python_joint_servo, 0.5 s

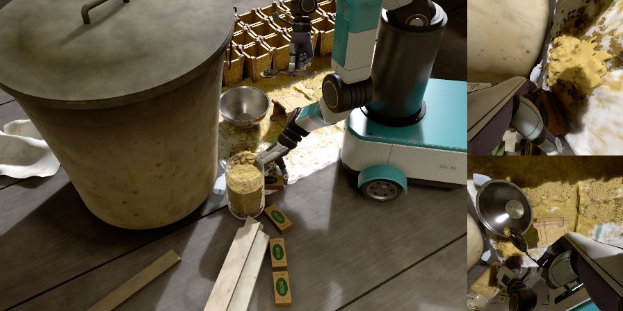R joints 21 54 -55 108 64 -36 123, 318 -106 227, 3 95 -30, -10 -29 -95, 0, tips 17 41 121, 24 54 121, 7 54 122, -8 29 64, -17 31 56. L joints 23 12 -55 54 -48 -64 90, 344 201 22, -12 49 -86, -97 -23 0, 90, tips 15 6 122, 24 -100 120, 6 -96 123, -8 -29 66, -17 -31 58. Torso joints 5. Camera 183 1193 1204, 18 -67 -72, -98 -22 -4
right.servo_j([0.367, 0.947, -0.953, 1.882, 1.110, -0.623, 2.142])
right.gripper.move(0.000)
right.move_thumb(0.017, 0.041, 0.121)
right.move_index(0.024, 0.054, 0.121)
right.move_middle(0.007, 0.054, 0.122)
right.move_ring(-0.008, 0.029, 0.064)
right.move_little(-0.017, 0.031, 0.056)
left.servo_j([0.403, 0.211, -0.962, 0.949, -0.841, -1.124, 1.564])
left.gripper.move(0.090)
left.move_thumb(0.015, 0.006, 0.122)
left.move_index(0.024, -0.100, 0.120)
left.move_middle(0.006, -0.096, 0.123)
left.move_ring(-0.008, -0.029, 0.066)
left.move_little(-0.017, -0.031, 0.058)
torso.move(0.005)

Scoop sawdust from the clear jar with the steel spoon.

right.servo_j([0.368, 0.946, -0.953, 1.882, 1.110, -0.624, 2.141])
right.move_thumb(0.018, 0.052, 0.116)
right.move_index(0.022, 0.047, 0.118)
right.move_middle(0.006, 0.051, 0.120)
right.move_ring(-0.008, 0.029, 0.063)
right.move_little(-0.017, 0.031, 0.057)
left.servo_j([0.486, 0.184, -0.932, 0.866, -0.809, -1.067, 1.526])
left.gripper.move(0.075)
left.move_thumb(0.015, -0.001, 0.123)
left.move_index(0.024, -0.098, 0.120)
left.move_middle(0.006, -0.093, 0.123)
left.move_ring(-0.008, -0.029, 0.064)
left.move_little(-0.017, -0.031, 0.060)
